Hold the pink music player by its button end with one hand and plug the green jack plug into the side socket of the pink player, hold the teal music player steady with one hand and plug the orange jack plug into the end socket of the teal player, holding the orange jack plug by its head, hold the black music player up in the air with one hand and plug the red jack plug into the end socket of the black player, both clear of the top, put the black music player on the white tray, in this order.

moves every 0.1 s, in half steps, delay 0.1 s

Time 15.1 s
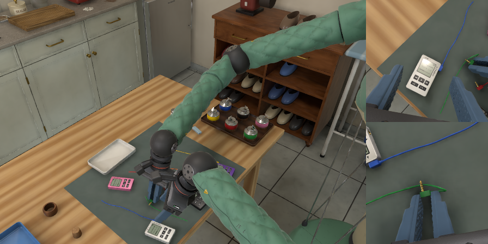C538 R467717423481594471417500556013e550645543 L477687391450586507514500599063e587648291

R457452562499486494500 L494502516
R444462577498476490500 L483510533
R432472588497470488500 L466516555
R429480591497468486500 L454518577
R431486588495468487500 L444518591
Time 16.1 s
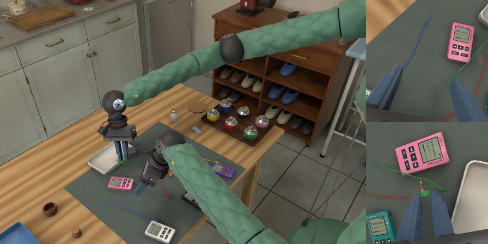C538 R438706460510593464403517516013e543633541 L456696424451587507514500599063e565657323

R490496511500498500500 L462560566
L475558543e486528571
R502496500 L486550526
L495536514
L499518504
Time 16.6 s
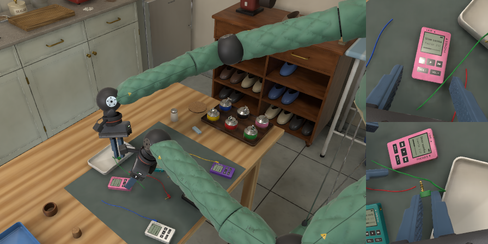C538 R435705463512592463403518514013e542632538 L447711440451587507514500599063e559662341

hold
L502498500
hold
L500498502
L492506502
L486512503500498498500
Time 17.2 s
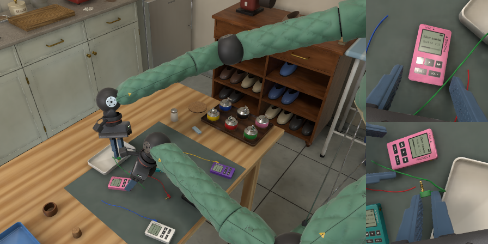C538 R435705462512592463403518514013e542632537 L446714440450586507514500599063e559663342

R503496503 L489516505
L495514503
L500508502
R504496499
L502496500
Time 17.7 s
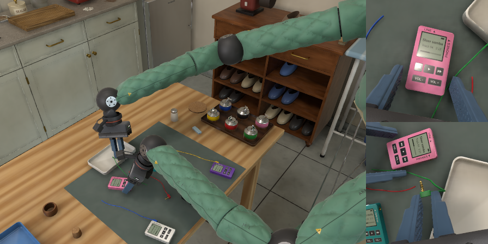C538 R435705463512592463403518514013e542632538 L443718441451587507513500599063e558664345

L502496500500500500460
L502496500500500500460
L502496501500500500460
L502496501500500502460
L502496501500500502490
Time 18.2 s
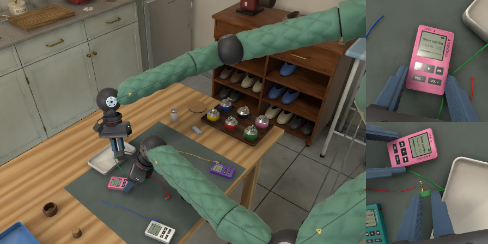C538 R435705462512592463403518514013e542632538 L443718441451587507513500599049e558664345

L502496500498500500490
L502496500498500500490
L502498500500500500500
hold
hold
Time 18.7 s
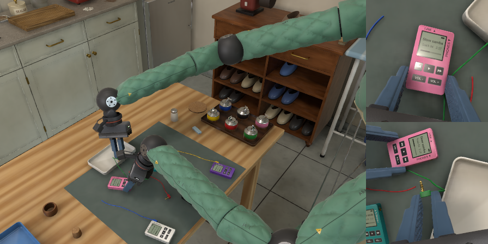C538 R435705462512592463403518514013e542632538 L443718441450587507513500599049e558664345

hold
hold
R494510491 L502490501
R487524480 L502482501
R488528474 L500472500
R493520477 L500470500
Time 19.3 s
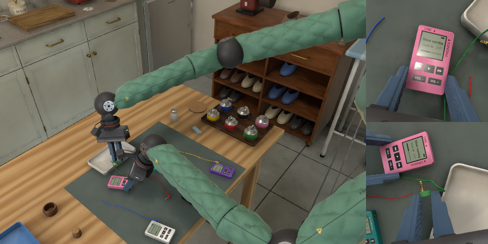C538 R432709460512592463403518514013e541632532 L443716441451587507513500599049e558663345

R499508486 L502470501
R503500497500498502500 L505476503
L502486501
hold
L502496501
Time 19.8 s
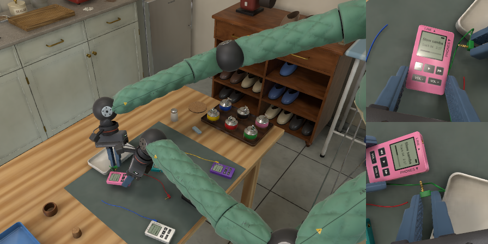C538 R432712457512592463402517513013e541633527 L443711441451587507513500599049e557662344

hold
R502494500
R501494494500502502500
R502492489
R502494489 L502496500
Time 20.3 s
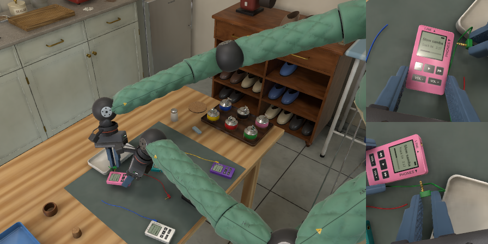C538 R431712456511592463402517514013e540633526 L443711441451587507513500599049e557662344

R503494493500502500500
R503496495
R503496497
R503496497 L502496501
R503494497
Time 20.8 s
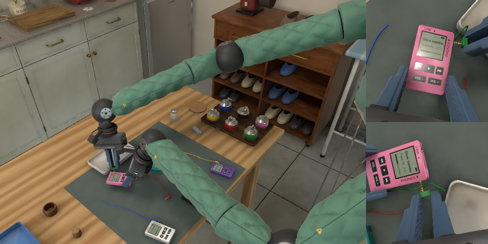C538 R431712454511592463403517515013e540633525 L443711441451587507513500599049e557662344

R503494495 L503496503
R503494495
hold
hold
hold
R503494495498500500500 L503496505
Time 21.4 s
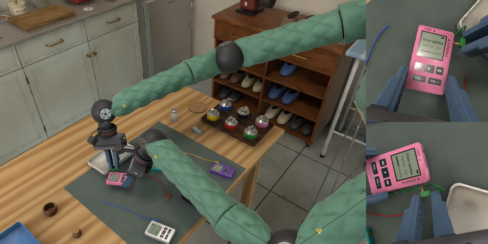C538 R431711454511593464403517514013e540632524 L443711440450587506513500599049e557662344

R503494493 L503496505502504500500
R502494491 L504496507
R502494491 L504496509502506500500
R504494489 L505496511
R504494489497500503500 L505496511502508500500
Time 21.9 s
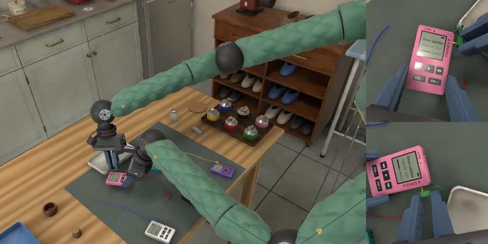C538 R430711453511592464403517514013e540632522 L443711440451587507513500599049e557661344

R503494487
R503494487496502501500 L506496515
R503494487 L506496515502508500500
R505494486 L506496515504510499500
R505494486496500501500
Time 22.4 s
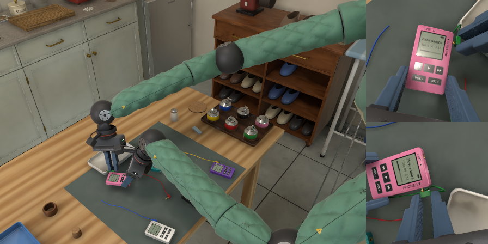C538 R430712452510592463403517515013e540632522 L443711440451587507513500599049e557661344

L508496515
R504494493 L507496511500506500500
R504494499500500500500 L506496507500502500500
R505494503 L503496505500500500500
R505494503 L504496501500500500500
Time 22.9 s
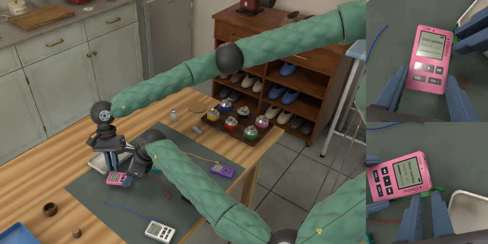C538 R430711451511592463403517515013e540632521 L443711441450587507514500599049e557661344

hold
L502498500
hold
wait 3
R505494503500498500510
R505494503500498500508
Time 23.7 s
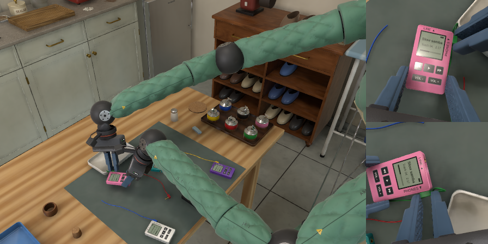C538 R430712451510592463403517515013e540632522 L443711441450586508514499599049e557661343

hold
hold
hold
hold
R503490505
R501478514
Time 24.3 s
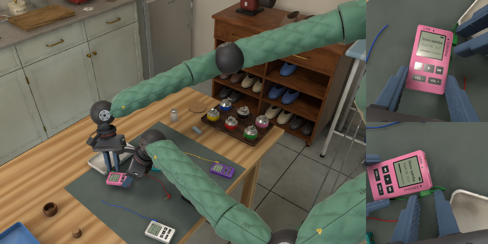C538 R430711451511592463402517514021e539632521 L443711441451587507514500599049e557661344

R502464524 L502502501
R500454533 L503514503
R500452533 L505522503
R500458527 L505522503
R502474518 L502514501
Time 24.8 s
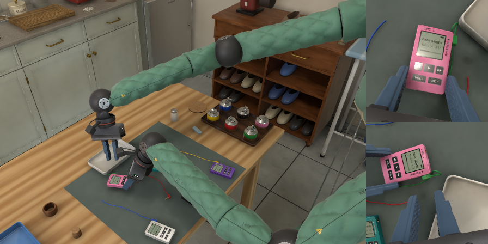C538 R430702458511592463402517514021e539629529 L443715441451587507514500599049e558663344

L502510501
L502506500
hold
hold
hold
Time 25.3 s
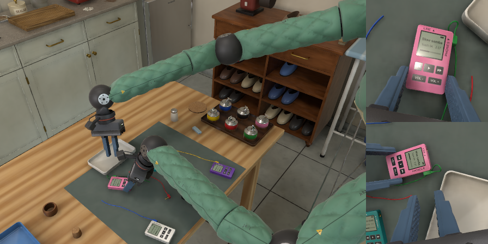C538 R429700459511592463402517514021e539628531 L444717441450586507514500599049e558664345

hold
L500498502498500500514
hold
hold
hold
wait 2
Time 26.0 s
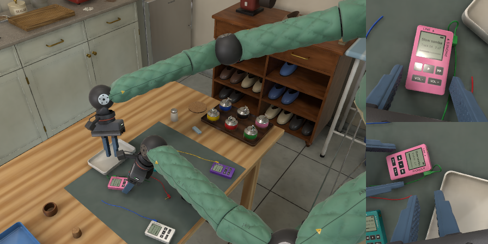C538 R429701459511592463402517514021e539628531 L443718441450586507514500599063e558664345

L504494499
L508482500
L514468499
L520450499
L526436498
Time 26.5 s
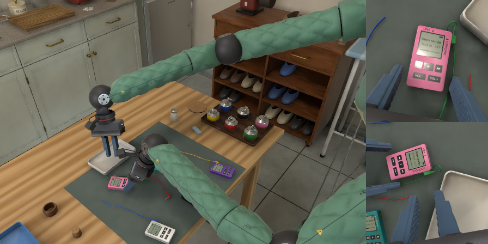C538 R429700459511592463402517514021e539628531 L445715441450586507514500599063e558663343

L530428497
L530430497
L524446498
L514462499e495498505
R502496501 L508478500
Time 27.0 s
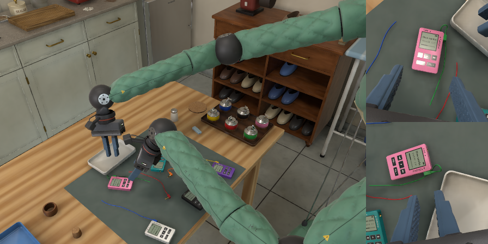C538 R430700459511592463402517514021e539628531 L451698440450586507514500599063e558659337

hold
hold
hold
L503496503
L504492509502500500500
L508482517504500499500e485488514
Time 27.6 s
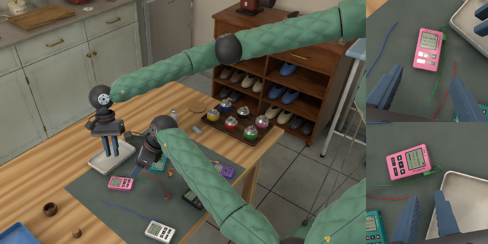C538 R429700459511592463402517514021e539628531 L452696439450586507514500599063e558659337

L514472525503498497500e478474511
L518462533505498497500e472466511
L526458541507498496500e468460512
L531452546507496494500e465452510
L538448547506494492500e462444513
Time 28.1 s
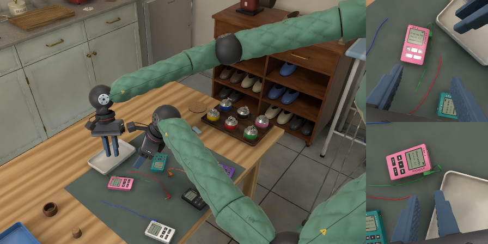C538 R429701459511592463402517514021e539628531 L456689447452587510512495599063e553652337

L544446547508494492500e462438511
L549448544508494490500e463432509
L554452538505492488500e463430511
L557454532504492489500e465426508
L557460523501490487500e469428507
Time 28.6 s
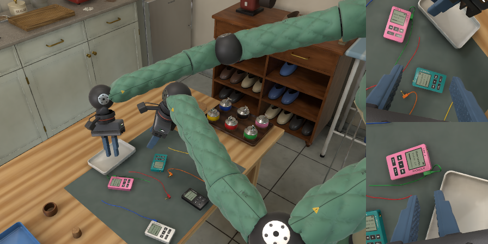C538 R429700459511592463402517514021e539628531 L467676458458590513506489599063e544634337

L557464515501490487500e473430508
L556470509499490488500e477434507
L552474504497490488500e481440507
L546480502497490488500e483446508
L538482497498490490500e487456507
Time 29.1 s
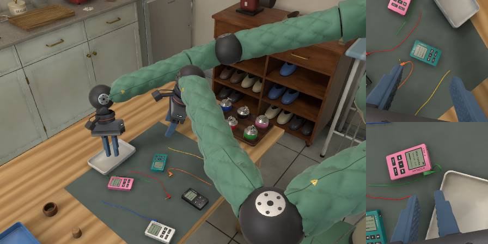C538 R429700459511592463402517514021e539628531 L482668462466594509495489599063e538615336

L532486495496492493500e491468506
L523490494497494495500e493476506
L516492498e496490507
Le497502507
hold
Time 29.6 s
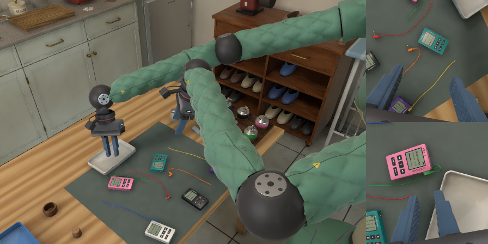C538 R429700459511592463402517514021e539628531 L489666460471595505488491599063e536605336

hold
hold
R519494510502506500540 L503510497502492500469
R536490520503514497540 L505524495504480499500
R546488530504528491540 L510528489508464498500
R551484533507542486519 L513524485512448497500
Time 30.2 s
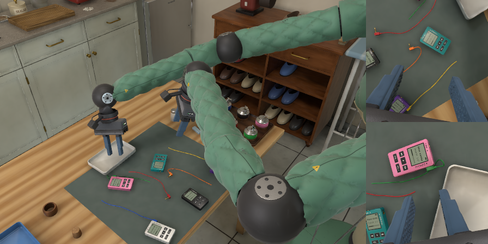C538 R433700461510593464403518519044e541629538 L489668460471596505482490598051e537607335

R553482535510556481500 L515522478514436499500
R551480531509562479500 L517516477514432499500
R548480528509566477500 L517512477516430500500
R543482527509568479500 L516512480516430500500e512538497
R541484525509568479500 L514512480515430501500
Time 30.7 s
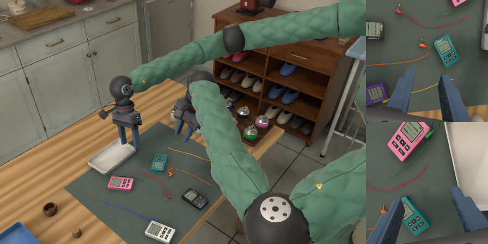C538 R446696469508594467429529564063e548629557 L493674454471596501432479570032e541617332

R540484523509568479500e514508523 L512510483515430501500
R538484522509570479500 L512510483515430503500
R536484522510568481500 L511510485515430503500
R536484520508568482500 L509510488515430503500
R536486520508570482500 L508512490515430505500
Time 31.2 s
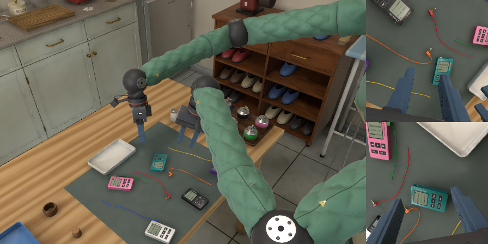C538 R456693475505596471487529595063e553628570 L495678450471596496405472512032e544627330

R536488520508570482500 L506514492515428505500
R533486519506570484500 L504514493515428505500e512544516
R533488519507570486500 L501516496516430506500e510542518
R533490519507570486500 L499518496514432507500e511544520
R534490521507568486500 L500520498514432507500
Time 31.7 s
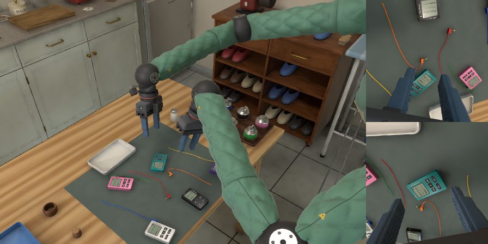C538 R465690481502597475551520584063e559628579 L496682448472596491420472447032e548639333

R536490520505570485500 L496520501516430508500
R535492518505570486500 L495522503515430511500
R536496520505570486500 L493526506515430511500
R538500522504572489500 L492528508515430511500e514550540
R540506523504570489500 L488530511515430511500e514548542
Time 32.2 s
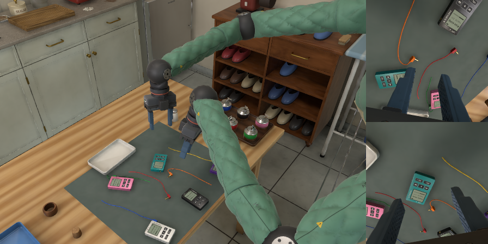C538 R473688486499598479593508536063e564628587 L494688449472595486471478407032e553652339

R542514523504562491500 L486532511515432511500e515550546
R542524523502552491500 L485540516515430513500e518554551
R535530516501530494500 L481546517513432513500
R524530513501512498500 L480552519513434513500
R514518505 L480556519511448512500
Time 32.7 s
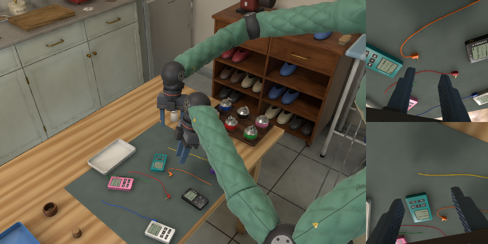C538 R483694493497598482599500487063e572632594 L490699453473595481535492407032e558666350

R506504499 L483558516508464508500
L490550509503480505500
L497538503e504510516
L500520500500500502500e499500506
hold
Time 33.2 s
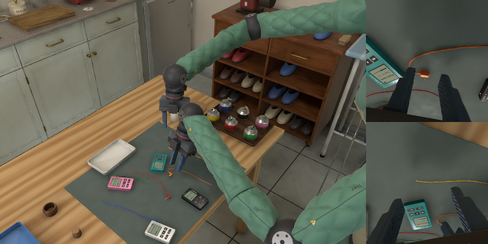C538 R485697494498598483599500486063e573633594 L486713456474594479561499421032e563675358

hold
hold
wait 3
R503496495 L501498496
hold
hold
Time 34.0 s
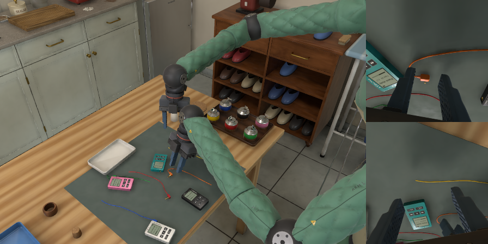C538 R485697493498598483599500486063e573633594 L486714456473594479561500421032e563674358

hold
L499494496506498499500
L496490493514494497500
L496490491519490495500
L496492493523490494500
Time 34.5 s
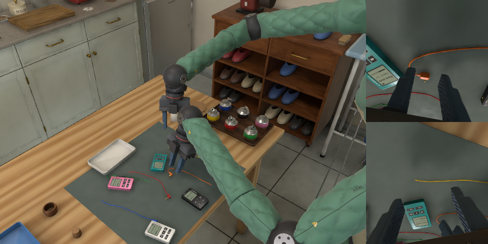C538 R485697493498598483599500486063e573633594 L485714456475595483562502422032e564675357

L497500497519492495500
L500508498514494497500
hold
hold
hold
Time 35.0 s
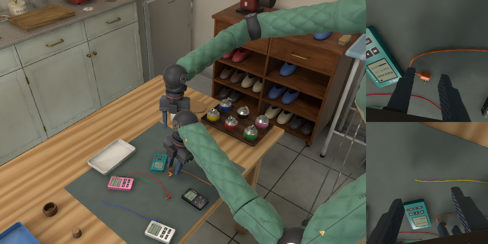C538 R485697493498598483599500486063e573633594 L484714455479598495568511427032e568679355

L501500498500502500489
L501504498500504500500
L500508498500506500500
L500510498500506500500
L500508498500504500500
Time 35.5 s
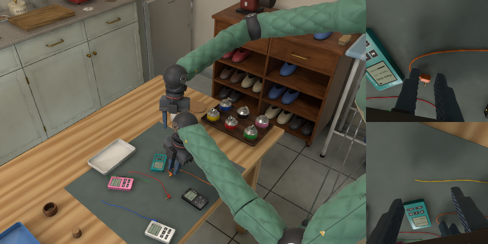C538 R485697493498598483599500486063e573633594 L484716455479598496565511425021e568679355

L500508498
L500506498
L501504498
L502502500
L502502500
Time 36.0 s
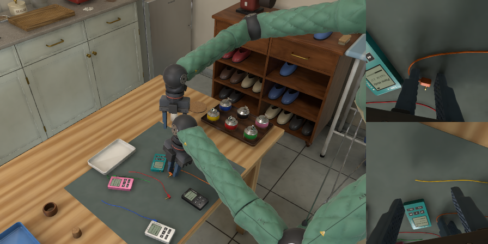C538 R485697493498598483599500486063e573633594 L484718455479598496565510424021e568679355

L501502498
L501496498
hold
hold
L502498500
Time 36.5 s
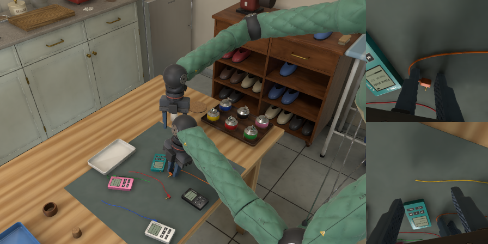C538 R485697493498598483599500486063e573633594 L483719455479598496565511424021e568679355

hold
hold
L501500498500500500479
L501502498
hold
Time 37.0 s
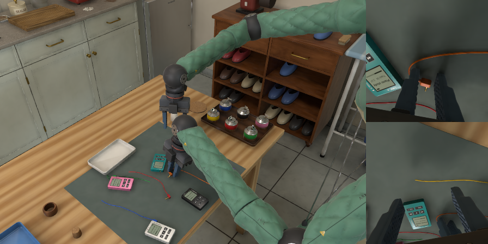C538 R485696493498598483599500486063e573633594 L483719455479598496564510424021e568679355

hold
hold
hold
hold
L499488496500502500500
L496474493500506500500
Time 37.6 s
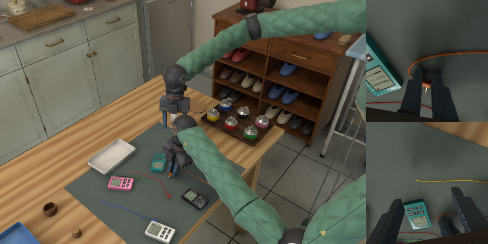C538 R485697493498598483599500486063e573633594 L484719455479598496564510424013e568679355

L491468488497524497500
L490470484495544495500
L488478484494558493500
L489484486496568493500e468456479
L489488486496570493500e468454479
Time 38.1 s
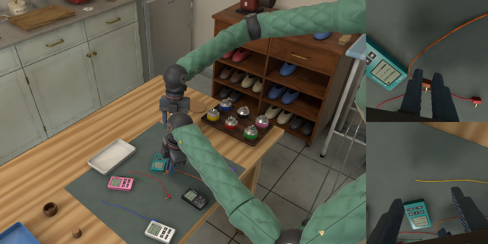C538 R485696493498598483599500486063e573633594 L481713452482598499534505406013e564673350

L490490486496572493500
L491494488497574495500
L491494488497572497500
L493496487499572496500
L491494488499572496500
